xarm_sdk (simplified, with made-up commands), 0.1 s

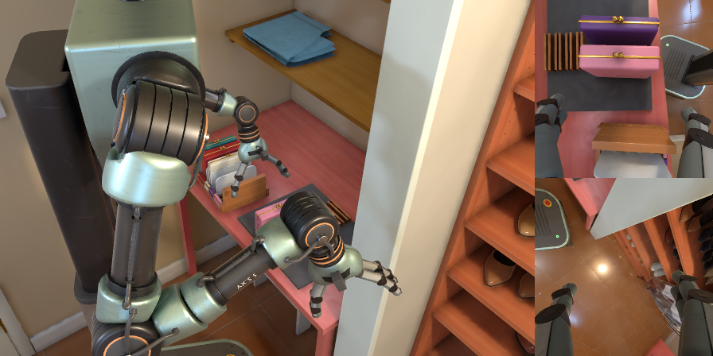R 362 -265 398, 41 0 -91, 91 -5 41, 126, tips 0 -75 146, 12 74 147, -12 74 147. L 289 351 133, 15 -27 -95, -94 -33 -5, 126, tips 0 86 139, 12 -84 141, -12 -84 140. Base. Camera 112 -795 1185, 13 74 -66, 99 -17 0
right.set_servo_cartesian([361.7, -265.3, 398.2, 156.1, -1.2, 87.5])
right.set_gripper_position(850)
right.move_thumb(0.0, -74.9, 145.6)
right.move_index(11.5, 73.6, 146.7)
right.move_middle(-11.5, 73.6, 146.7)
left.set_servo_cartesian([288.8, 350.5, 132.8, -176.7, -18.0, -71.5])
left.set_gripper_position(850)
left.move_thumb(0.0, 85.8, 139.2)
left.move_index(11.5, -84.3, 140.6)
left.move_middle(-11.5, -84.1, 140.2)
base.move(0.0, 0.0, 0.0)

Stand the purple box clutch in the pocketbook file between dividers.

right.set_servo_cartesian([361.8, -265.2, 398.1, 156.1, -1.2, 87.5])
left.set_servo_cartesian([312.8, 298.0, 134.0, -176.8, -18.0, -71.7])
left.move_thumb(0.0, 86.0, 139.5)
left.move_index(11.5, -84.6, 140.1)
left.move_middle(-11.5, -84.2, 140.1)
base.move(0.1, 0.0, 0.0)
